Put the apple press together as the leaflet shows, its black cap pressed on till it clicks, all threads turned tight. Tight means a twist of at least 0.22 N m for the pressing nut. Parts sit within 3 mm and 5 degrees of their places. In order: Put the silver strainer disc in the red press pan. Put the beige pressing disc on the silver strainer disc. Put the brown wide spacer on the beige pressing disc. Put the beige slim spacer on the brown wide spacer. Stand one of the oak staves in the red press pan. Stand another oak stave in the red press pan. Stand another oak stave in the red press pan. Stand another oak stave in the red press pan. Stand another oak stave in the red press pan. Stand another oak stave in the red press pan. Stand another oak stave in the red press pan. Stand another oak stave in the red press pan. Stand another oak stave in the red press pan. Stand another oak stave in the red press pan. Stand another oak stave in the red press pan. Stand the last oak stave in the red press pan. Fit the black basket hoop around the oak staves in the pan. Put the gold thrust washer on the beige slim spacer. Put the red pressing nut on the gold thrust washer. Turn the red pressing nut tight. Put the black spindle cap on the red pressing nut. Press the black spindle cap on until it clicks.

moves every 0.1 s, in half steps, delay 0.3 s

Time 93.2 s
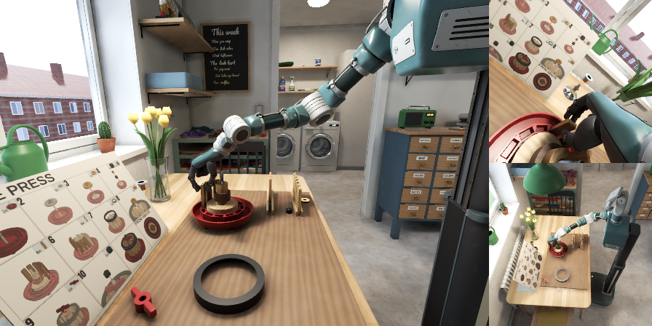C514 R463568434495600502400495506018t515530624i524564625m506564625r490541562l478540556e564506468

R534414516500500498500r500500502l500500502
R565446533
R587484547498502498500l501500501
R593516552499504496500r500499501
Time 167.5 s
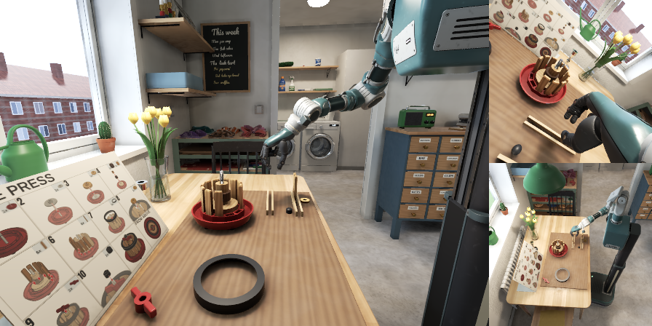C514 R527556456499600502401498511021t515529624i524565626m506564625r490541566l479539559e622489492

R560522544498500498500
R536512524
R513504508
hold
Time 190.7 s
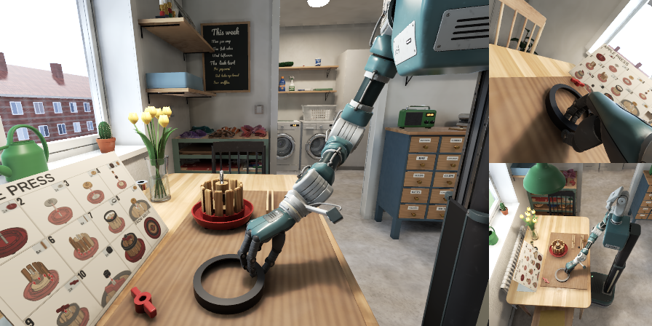C514 R505591363476597490411474463015t515531625i524560626m506561626r490540566l478539559e582527444

Rt501511497i498493497m500496498r500500498l501501498
Rt502516495i498491497m499495497r500500497
R500500498t502516495m499494497l501501497
R500488498499500506500r500500497
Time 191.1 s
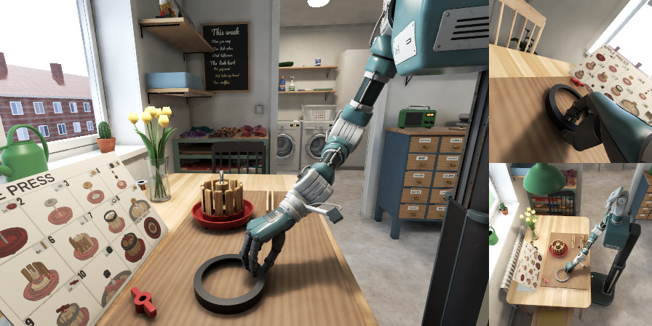C514 R505591363476597490411474463012t515532624i524558626m507558626r490540566l478539559e582527444

R502474498496500512500r500500497l500500498
R505466497494500513500t501513496l500500498
R504460499496500512500m500493496r500500497l500500498
R502442500
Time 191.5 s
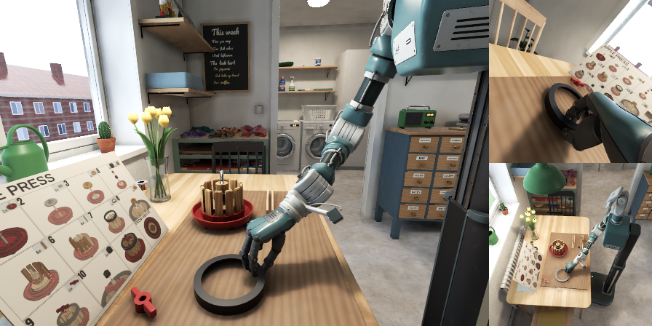C514 R505590363475596490411473463009t515534624i523558626m506559626r490540563l479540557e583528444

R499426508r500501497l500501498e484482534
R494424534
R491432563500498500500
R490442582t504513496r500501498l500501498
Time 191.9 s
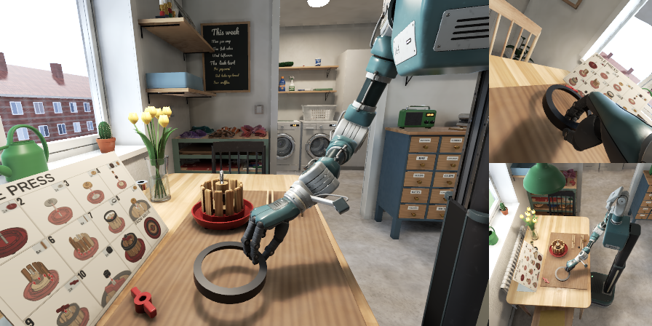C514 R505581363469594487413466464009t514534624i523558626m507559625r490540560l479540554e586527447

R489448589
R489452591498498502500e504444584
R489452589r499501499e505438582
R489454589500498500500e508434576
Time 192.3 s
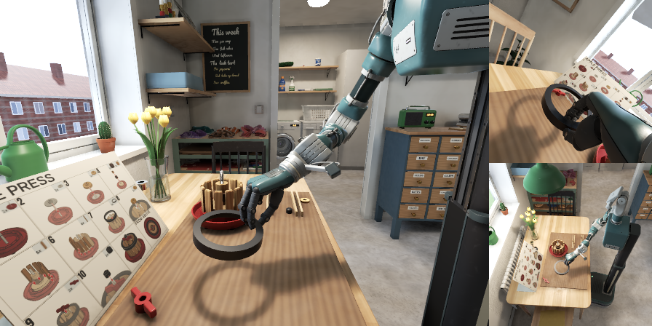C514 R503565378469594487413466463009t514535623i523557626m507559625r490541557l478542552e584518465

R487452589e512432571
R487452591e515428565
R489452591500498502500e518424562
R489454591e521420558
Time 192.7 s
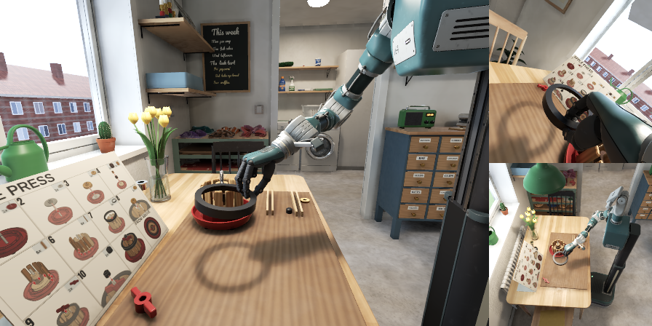C514 R501556396469594486414466462009t514535624i523557626m507559625r490542556l478542551e585507478

R489452589
R487452591
R487462589500498500500
R488496581
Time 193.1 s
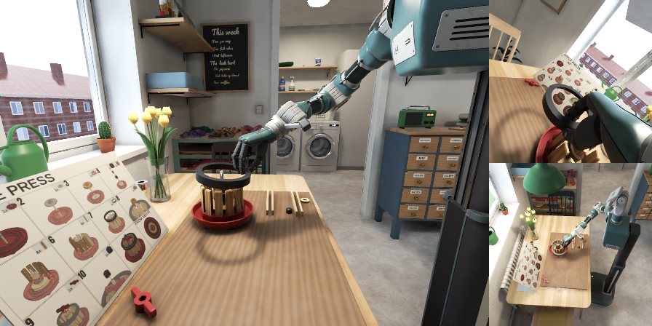C514 R498546416469594486414466461009t514535624i523557626m507559625r490542556l478542551e588491491

R491534567
R496558538
R498558510
R503538496
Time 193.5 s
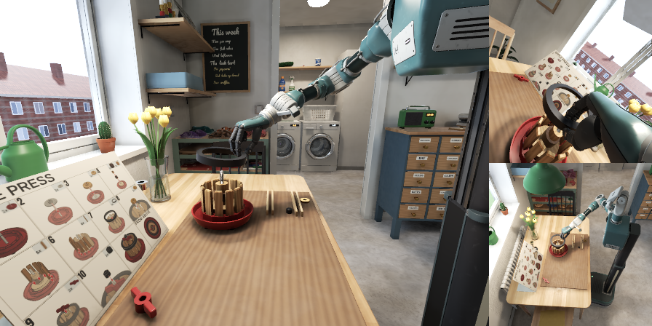C514 R495541437469594486415466461008t514535624i523557626m507559625r490542556l478542551e593476499

hold
R503500496
hold
hold
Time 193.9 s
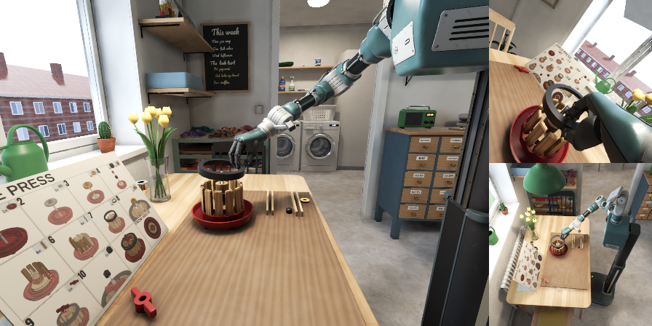C514 R494551441470594486415466461009t514535624i523557626m507559625r490542556l478542551e593480497

R500498498500500502500
Rt503512497i499492497m499492497r500501500
hold
hold
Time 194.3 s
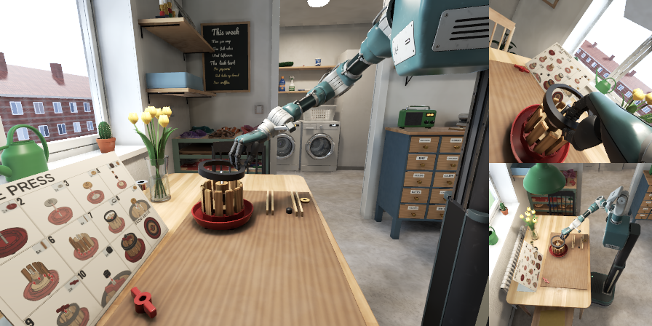C514 R495552441469594486415466461008t514535624i523557626m507559625r490542556l478542551e593481497

R496514497496500489500
R492528499491500478500
R489530502493500481500
R493526503498500488500
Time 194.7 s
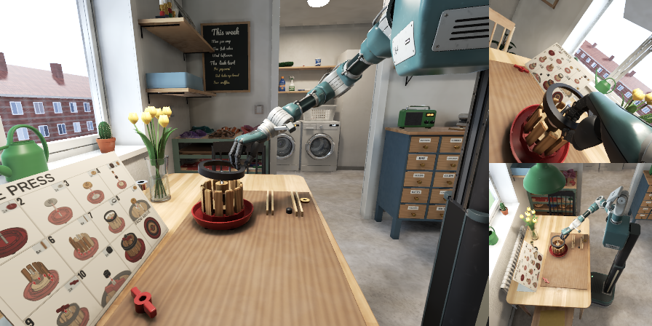C514 R495552441470594485414466461008t515534624i524557625m507558625r490543556l478542551e591480497

R502520500499500494500
R504512499
R505512497
R501512496
